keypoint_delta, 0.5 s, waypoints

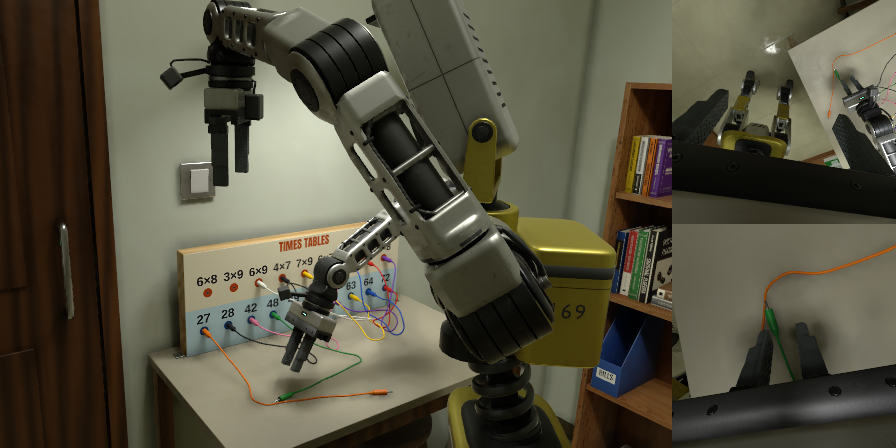R -75 599 1131, -37 88 -28, -60 0 80, 25. L -151 145 864, 0 100 0, 9 0 100, 110. Base. Camera 668, 1 25 97, 100 -3 0

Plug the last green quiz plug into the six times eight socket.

R506515493513499493505499486 L500500500 B500500500
